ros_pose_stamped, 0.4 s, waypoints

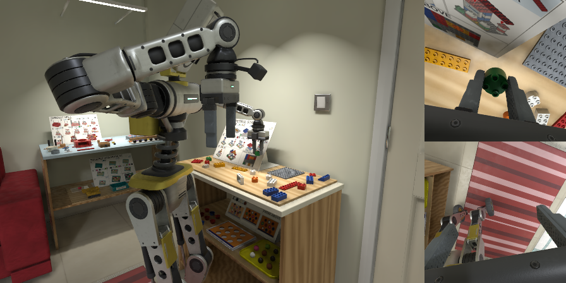R 350 -330 351, 0 0 -100, 0 -100 0, 110. L 248 516 124, 0 -1 -100, 96 -29 0, 30. Base. Camera 538 -841 442, -38 91 -18, 92 38 -2
right_pose: {position: {x: 0.3499, y: -0.3301, z: 0.3515}, orientation: {x: -1.000, y: 0.000, z: 0.000, w: 0.000}}
right_gripper: {position: 0.1100}
left_pose: {position: {x: 0.2481, y: 0.5164, z: 0.1237}, orientation: {x: 0.804, y: 0.594, z: -0.003, w: 0.002}}
left_gripper: {position: 0.0304}
base: {forward: 0.0000, left: 0.0000, turn_left: 0.000}

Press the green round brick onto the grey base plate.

right_pose: {position: {x: 0.3501, y: -0.3301, z: 0.3514}, orientation: {x: -1.000, y: 0.000, z: 0.000, w: 0.000}}
left_pose: {position: {x: 0.3359, y: 0.5104, z: 0.1201}, orientation: {x: 0.772, y: 0.636, z: -0.004, w: 0.001}}
left_gripper: {position: 0.0207}
